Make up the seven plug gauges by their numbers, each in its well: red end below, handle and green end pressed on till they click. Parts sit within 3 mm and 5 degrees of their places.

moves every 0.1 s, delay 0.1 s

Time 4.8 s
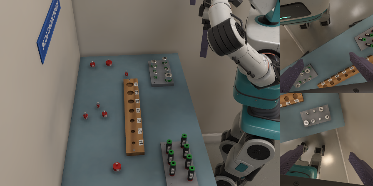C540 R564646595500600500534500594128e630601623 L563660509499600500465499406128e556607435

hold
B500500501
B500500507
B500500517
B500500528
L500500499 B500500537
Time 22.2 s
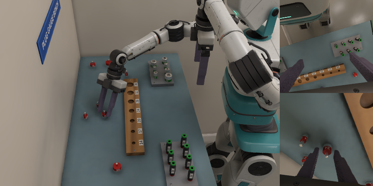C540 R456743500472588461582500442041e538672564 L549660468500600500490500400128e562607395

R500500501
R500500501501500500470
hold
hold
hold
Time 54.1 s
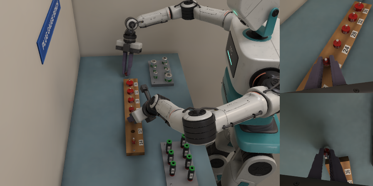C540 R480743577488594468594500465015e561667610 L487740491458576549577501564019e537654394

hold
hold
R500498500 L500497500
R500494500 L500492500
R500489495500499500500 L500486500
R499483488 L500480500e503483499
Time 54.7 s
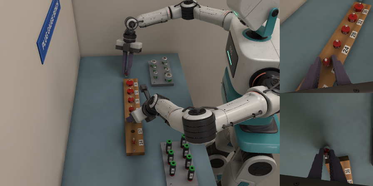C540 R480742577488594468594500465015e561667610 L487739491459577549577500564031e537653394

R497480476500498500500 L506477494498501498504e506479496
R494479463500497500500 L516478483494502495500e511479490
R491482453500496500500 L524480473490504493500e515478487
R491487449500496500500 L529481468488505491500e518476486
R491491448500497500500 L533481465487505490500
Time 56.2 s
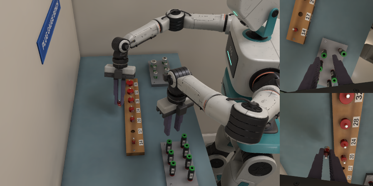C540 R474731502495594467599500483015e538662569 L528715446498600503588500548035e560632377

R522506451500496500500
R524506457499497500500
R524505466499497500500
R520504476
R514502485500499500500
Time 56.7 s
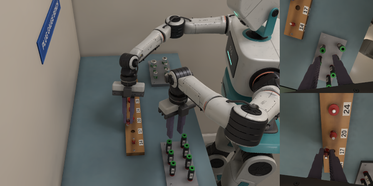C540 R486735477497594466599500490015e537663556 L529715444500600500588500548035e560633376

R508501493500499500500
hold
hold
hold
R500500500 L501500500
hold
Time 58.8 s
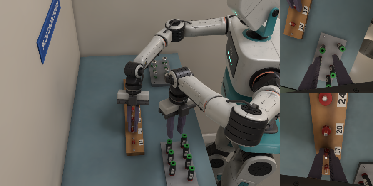C540 R489741473497594466600500490015e537666554 L529715444500600500588500548035e560633376

R500500500
hold
hold
hold
R500500500500500500513
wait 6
R500497500
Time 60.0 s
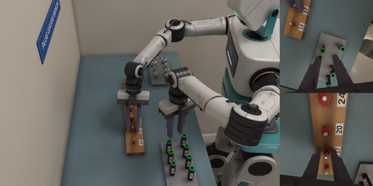C540 R489741473497594466600500490028e537666554 L529715444500600500588500548035e560633376

R500492500
R500485500
R501479501500499500500
R505477513500494500500 L498503501
R511478527499488500500 L496507502
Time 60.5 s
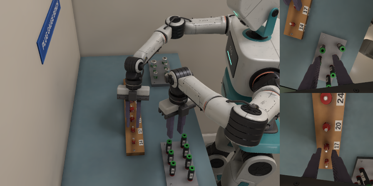C540 R490733473497594466600500492028e537662555 L529715444500600500588500548035e560633376

R515481538499484500500 L494513504
R518485545499482499500 L493518504
R519488547499481499500 L494517503
R520491548499481499500 L495511503
R520492548499481499500
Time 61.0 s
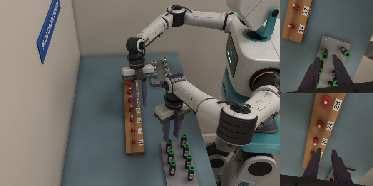C540 R499724496508593465597501524028e540659576 L526723445500600500588500548035e555635379

R520494549499481499500 L499501500
R520496549500481499500
R520497549500480498500
R520499550500480498500e517499526
R520500550500481499500e518498526
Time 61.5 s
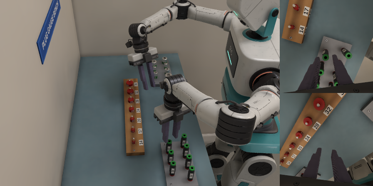C540 R510721523521593469582501557028e549660595 L525723446500600500588500548035e555635379

R520500550500481499500e518501524
R519501550500481498500e518502521
R519503550500481498500e518500519
R519504550500481498500
R519505550500481499500
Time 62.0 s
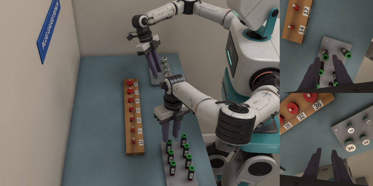C540 R521722551533592477556501583028e559660609 L526723446500600500588500548035e555635379

R519507550500482499500
R519508549500482498500
R518510549500481499500
R516511544501482499500
R514510538501485499500
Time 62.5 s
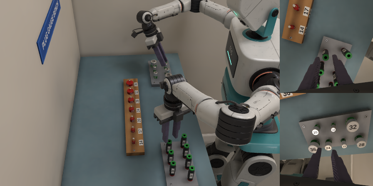C540 R531726579540591489524501597028e571661618 L525723446500600500588500548035e555635379

R509508527500489499500
R505506516500493499500e505499503
R502503508e501496501
Re500498500
hold
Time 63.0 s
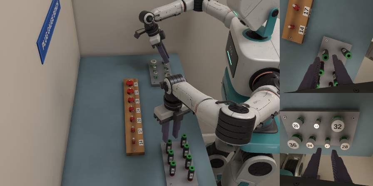C540 R535730590542590495509501600028e576662621 L526723446500600500588500548035e555635379

hold
L499511500
L498521500
L499525500
L500525500e493517500
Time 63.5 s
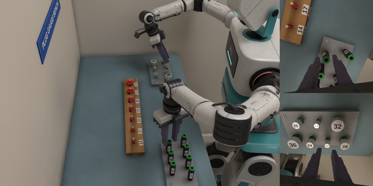C540 R535730590542591496509500600028e576662621 L525729446500600500588500548035e553637380

L500520500
L500513500
L500506500
hold
hold
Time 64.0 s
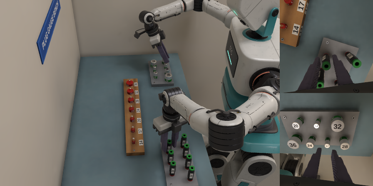C540 R535730590542590496510500600028e576661621 L525737446500600500588500548035e550643380

L500500500500500500474
hold
hold
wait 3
L500498500
L500494500
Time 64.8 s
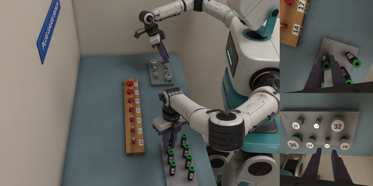C540 R535730590542590496510500600028e576661621 L525737446500600500588500548019e550643380

L500489500
L500485500
L495483504500502500500
L485484511500506500500
L476487519500509500500
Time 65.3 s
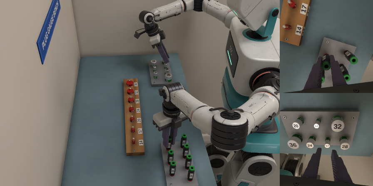C540 R535730589542591496510500600028e576661621 L524731446499600500588500547019e552641380

L469489524500512500500
L464491527500513500500
L463493528500512500500e478497533
L463495528500512501500e480498534
L464496527501513501500e482502532
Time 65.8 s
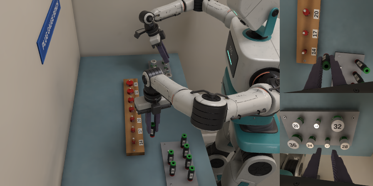C540 R535730589542591496509500600028e576662621 L507725460501600500596499527019e540638395

L468498524501511501500
L474501520500509501500
L480501514500507501500
L487501509500504501500
L493501504500502501500
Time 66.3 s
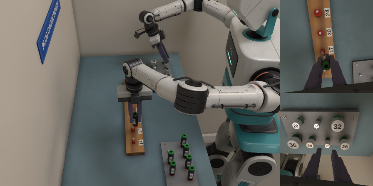C540 R535730590542591496509500600028e576661621 L491724472501600500600499507019e532641411

hold
L500500500
hold
hold
R500508500 L499503501
R500516500 L499507501
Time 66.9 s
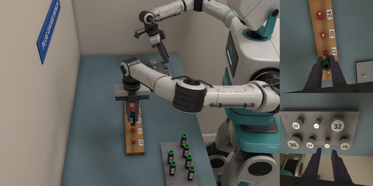C540 R535730590542590496510500600028e576661621 L490725473500600500600500505019e531641413

R500519500 L500508501
R499519500 L500507500
R499515500 L500507500
R500509500500500501479 L500507500
R500504500 L500508500
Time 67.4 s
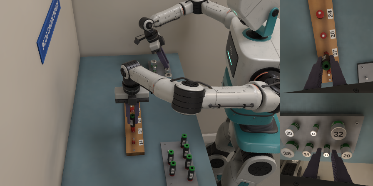C540 R535739590543590496510500600028e575665621 L489728473500600500600500505019e531643413

R500501500 L500509500
L500511500
L500513500
L500517500
L500520500
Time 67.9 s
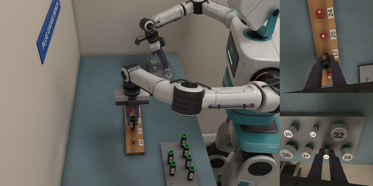C540 R535740589541591496509501600016e575665621 L489731474500600500600500506019e530645414

hold
L500521499
hold
hold
L501511499
L501503499500500500512
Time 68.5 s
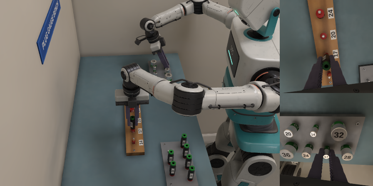C540 R535740589541591496510501600016e575665621 L489731474500600500600500506020e530645414

L500501499
hold
hold
L500498500
R500497500 L500493500
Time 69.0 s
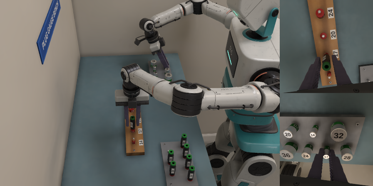C540 R535740590542591496510500600016e575665621 L489732474500600500600500505032e530645413

R500493500 L500485500
R500488500 L500476500
R500483499 L502471498500500500503
R499476495500504499500 L513475487500497499500e511483483
R496470489500509499500 L525483473500494499500
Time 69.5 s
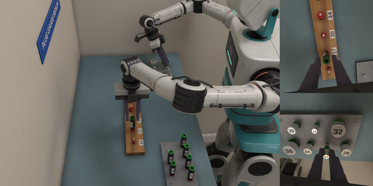C540 R535735589542591496510500600016e576663621 L489722473499600500600501505032e532641412

R492467477500512500500 L532491465500492500500
R488468465500513500500 L536497462500492500500
R485474458500514499500e480489486 L537501461500492499500
R484479455500515499500 L537503460500492499500
R483483453500515500500 L537504460500492499500
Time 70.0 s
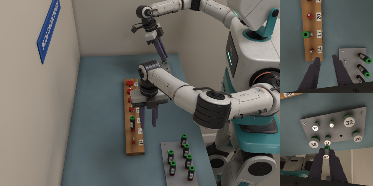C540 R530718575540590487532500595016e570658618 L507717455499600500598501519035e544636390

R482487452500515501500 L537505460500491499500e537507462
R482490452500515501500 L537506461499491499500
R482491451499514500500 L536507461499492499500
R481493451499514500500 L536507460499492499500
R481494451500515500500 L535508461500492499500
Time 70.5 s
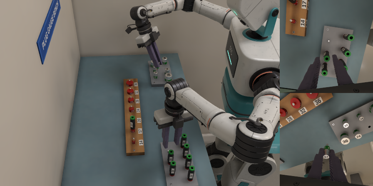C540 R520711548535591476557500582016e558656607 L527720432499600501594501535035e566643368

R482496451500515501500 L531507466500493499500
R482497451499515501500e484494476 L526507472499494499500
R481498452499515501500 L518505481499496499500
R480498452500515501500 L510503488499498499500
R480499451500515500500 L504501494499499499500
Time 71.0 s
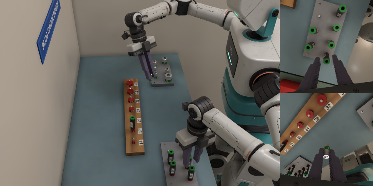C540 R509709521527591467578500563016e547653592 L542723416499600501589500546035e591659357

R481500451499515500500
R481502452499514501500
R481502452500514501500 L500500500
R481503452500515501500
R481504454500514501500
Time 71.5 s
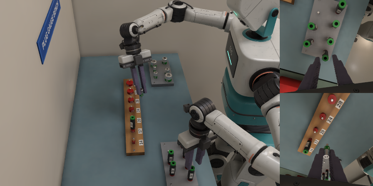C540 R499709493517591461592499539016e539653573 L543723414500600500588500547035e592660357

R483504461500512501500
R486504468499510501500
R491503478499507501500
R495502488500505501500
R497501495
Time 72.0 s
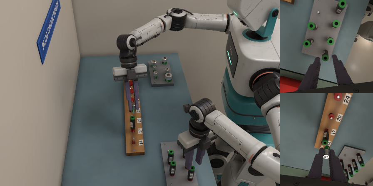C540 R490711473508590458598500519016e537654555 L543723414500600500588500547035e592660357

hold
hold
hold
R500504500 L499510499
R500507499 L498521498
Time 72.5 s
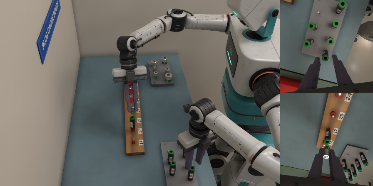C540 R490711472507591458599500517016e537653554 L543724414500600500588500547035e592660357

R499508499 L499526499
R500507500 L500525500
R500507500 L500519500
R500507500 L500512500500500501475
R500508500 L500506500
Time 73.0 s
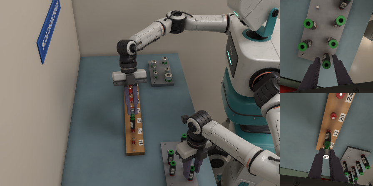C540 R489716472507591458599500517016e537656554 L543736414500600500588500547035e592661357

R500509500
R500511500
R500513501
R500518501
R500521501
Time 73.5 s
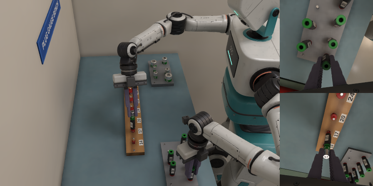C540 R490718472506590457599501517016e537657554 L543737414499600500588501547019e592661357

R500521500
hold
hold
R500511500
R500504500502500499512
R500502501
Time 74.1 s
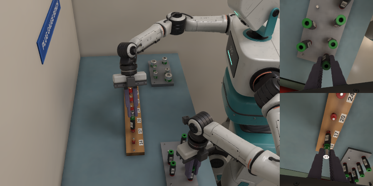C540 R490718471507590457599500517016e537658554 L543737414499600500588501547019e592661357

R500501501
hold
L500500500
hold
L500499500
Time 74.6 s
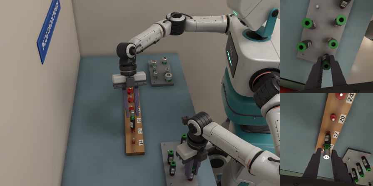C540 R489718472507591458599500517028e537658554 L543737414500600500588500547019e592661357

R500495500 L500496500
R500490500e501492501 L500492500
R500483500e501489500 L500487500
R501480503500500501509e500488503 L500482500
R507483516503502501500e502485518 L499475502500501499500
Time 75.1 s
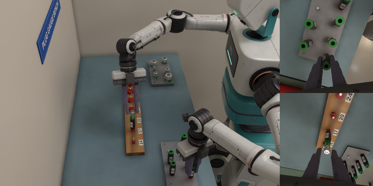C540 R489713472507591458599500516028e537654554 L543733414499600500588500547019e593661357

R513487532506505501500 L496468506500503499500
R517495543508506500500 L491463515500505500500
R519502549509506500500 L485463524500505500500
R520507550509507500500 L480471532500505500500
R520509550509507500500 L476481539500505500500
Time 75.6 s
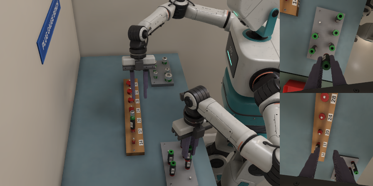C540 R498709492501595470600501506037e540646571 L538714422500600500591500541019e583653359

R520511550510506500500 L474490542500505500500
R520512549510507499500e515490530 L474496543500506500500
R521513549510507499500 L473500543501506501500
R521513549510507499500 L473503543501505501500
R520513549510507498500 L474506543501505501500
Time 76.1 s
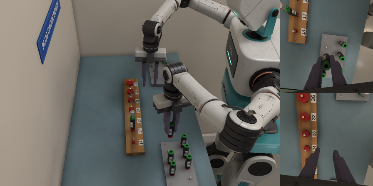C540 R510716520498599488600501493037e548641591 L524710446501600499595500531019e557638376

R520513549510506498500 L473508543501505501500
R521513549509506498500 L473509542501505501500
R521513549509507498500 L473510542500506501500
R521513549510507498500e519499521 L472511542500506501500
R521513549510507497500e519499519 L473512541500505501500
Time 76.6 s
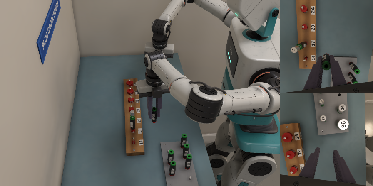C540 R521723547501600505598500480037e559642605 L509715470501600499598499521019e539636399

R521512548509507497500e519503518 L473512541501505501500
R521511547509507497500e520506519 L472512541501505501500
R519509541508506497500e517505515 L473512541500505501500
R515508533507504498500e514503511 L474512539500505502500
R510505523505503499500 L476510534501505502500
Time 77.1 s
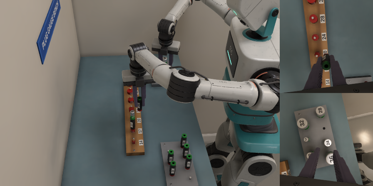C540 R532729572507598521595500468037e570644616 L496721494501600499599499511019e529642425

R506502513503502499500 L480507527501504501500
R503501506 L486505517500503501500
R501500502 L491503509
L495501504
hold
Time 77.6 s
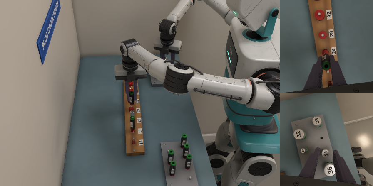C540 R535730578509597524594500466037e574644618 L488724506500600500600500505019e527648442

hold
hold
hold
R500508499 L499504500
R500516499 L499508500
R499519499 L500508501
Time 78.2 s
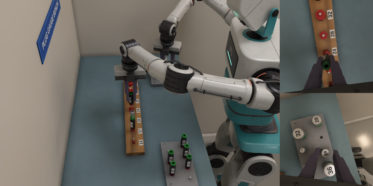C540 R535733577509597524594500466037e573645618 L488726506500600500600500506019e527648442

R499519499 L500507500
R500515500 L500507500
R500509500500500500475 L500507500
R500504500 L500508500
L500509500
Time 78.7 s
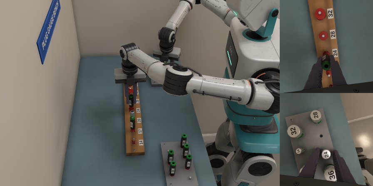C540 R535740577509597524594500466035e571649617 L488730506500600500600500506019e527650443

L500509500
L500510500
L500513500
L500516500
hold
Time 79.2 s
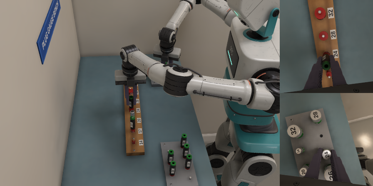C540 R535740577508597524594501466023e570649617 L488731506500600500600500506019e527652443

hold
L500508500
L500502500500500500512
L500501500
hold
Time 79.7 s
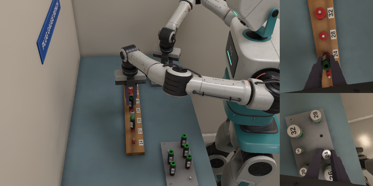C540 R535740577509597524594500466023e571649617 L488731506500600500600500506019e527652443

hold
L500499500
L500492500
L500484500
R500497501 L500476500
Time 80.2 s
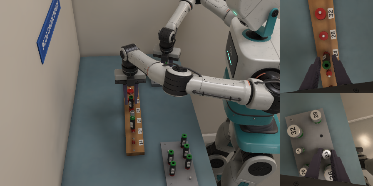C540 R535740577509597524594500466023e571649617 L487729506500600500600500506031e527651443

R500493501 L503472498500500500503
R500487500 L516477491501498500500
R500483499 L529485483502495500500
R498475497500498500500 L533490473502493500500e505482456
R495469493500496500500 L532494465502493499500
